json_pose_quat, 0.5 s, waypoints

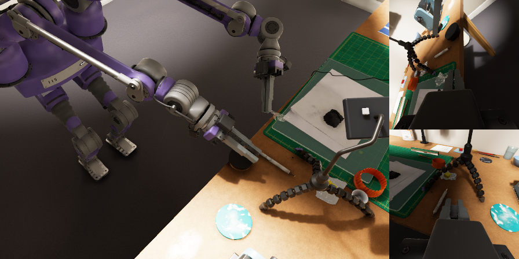R 807 67 67, 86 23 -46, 26 -97 0, 14. L 731 242 36, 53 -69 -49, -75 -11 -66, 1. Camera 978 -349 762, -40 43 -81, 74 67 0
{"right": {"position": [0.807, 0.067, 0.067], "rotation": [0.067, -0.848, -0.111, -0.513], "gripper": 0.014}, "left": {"position": [0.731, 0.242, 0.036], "rotation": [0.015, 0.549, -0.666, 0.504], "gripper": 0.001}}

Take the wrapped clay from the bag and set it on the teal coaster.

{"right": {"position": [0.835, -0.039, 0.061], "rotation": [0.021, -0.848, -0.038, -0.528], "gripper": 0.006}, "left": {"position": [0.740, 0.243, 0.035], "rotation": [0.016, 0.552, -0.661, 0.508], "gripper": 0.000}}
